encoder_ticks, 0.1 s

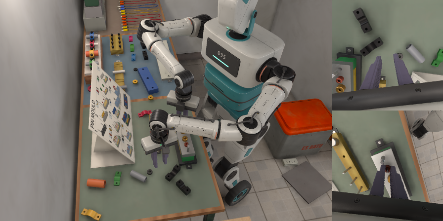R joints 103 7 -101 99 -78 79 55, 374 35 94, 0 0 -100, -57 82 0, 13. L joints 88 24 -85 68 87 -93 -56, 570 150 88, 0 0 -100, 98 -18 0, 31. Torso joints 365. Base. Camera 933 717 1110, -39 -56 -73, -82 57 0
3224,2129,896,3178,1158,2943,2674,13,3051,2315,1078,2823,3038,990,1414,31,365,0,0,2048

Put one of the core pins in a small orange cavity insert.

3237,2134,910,3179,1173,2957,2665,13,3050,2313,1078,2828,3038,990,1420,31,365,0,0,2048
